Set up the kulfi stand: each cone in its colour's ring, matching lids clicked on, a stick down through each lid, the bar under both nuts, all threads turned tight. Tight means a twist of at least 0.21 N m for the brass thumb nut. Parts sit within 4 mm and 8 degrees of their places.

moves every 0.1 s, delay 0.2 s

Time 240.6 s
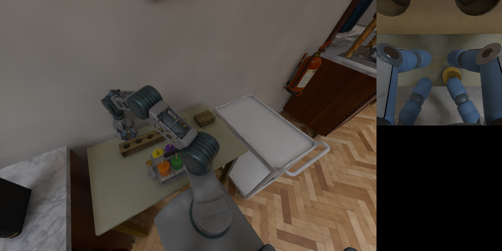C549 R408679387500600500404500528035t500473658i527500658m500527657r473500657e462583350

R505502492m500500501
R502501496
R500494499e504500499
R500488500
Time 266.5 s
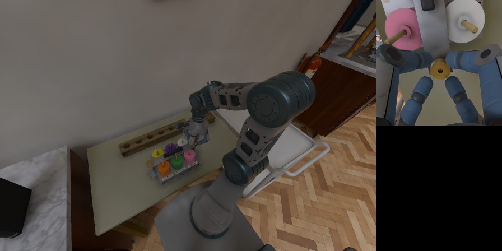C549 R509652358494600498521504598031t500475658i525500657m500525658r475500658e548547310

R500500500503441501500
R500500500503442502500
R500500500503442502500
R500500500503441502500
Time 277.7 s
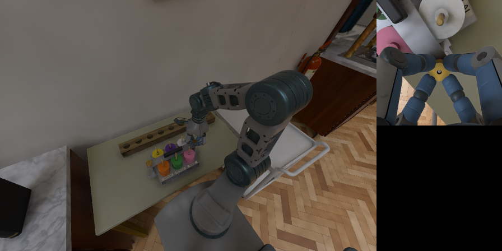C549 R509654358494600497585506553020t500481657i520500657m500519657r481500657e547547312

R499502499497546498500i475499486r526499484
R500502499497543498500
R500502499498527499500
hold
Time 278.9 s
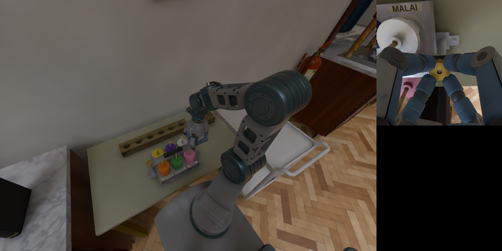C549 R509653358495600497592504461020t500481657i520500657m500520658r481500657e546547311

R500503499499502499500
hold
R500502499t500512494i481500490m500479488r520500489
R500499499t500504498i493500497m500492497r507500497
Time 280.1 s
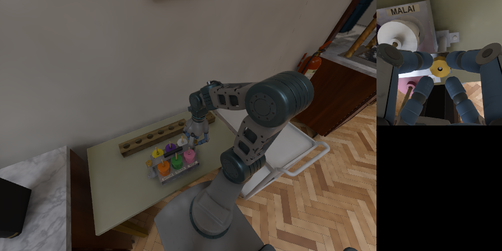C549 R509652358495600497590503458031t500475656i526500657m500525657r475500657e547547310

R500465500m500514500e513500487
R500460500
R501463499r497500500
R499470500
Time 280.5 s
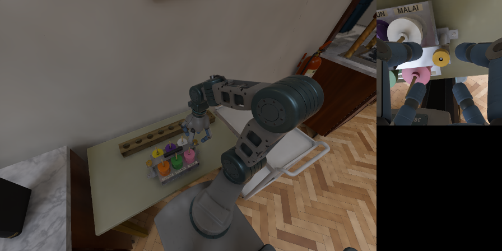C549 R509640358495600497590504457068t500456657i543500658m500543658r457500657e552547304

R499483501
hold
R500500500
hold
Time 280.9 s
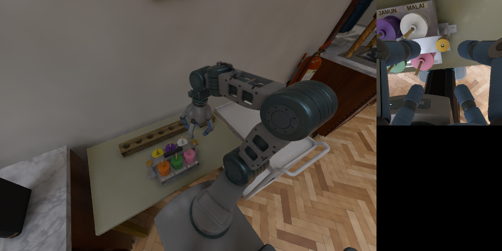C549 R509629358495600497590504457070t500456657i544500658m500545658r456500657e553547302

hold
hold
hold
hold
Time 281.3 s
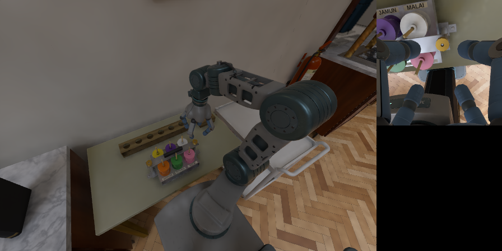C549 R509630358495600497590503458070t500456657i544500658m500545658r456500657e553547303

hold
hold
hold
hold
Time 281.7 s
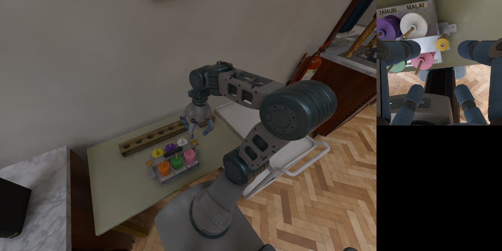C549 R509630358495600497590503458070t500456657i544500658m500545658r456500657e553547303

done
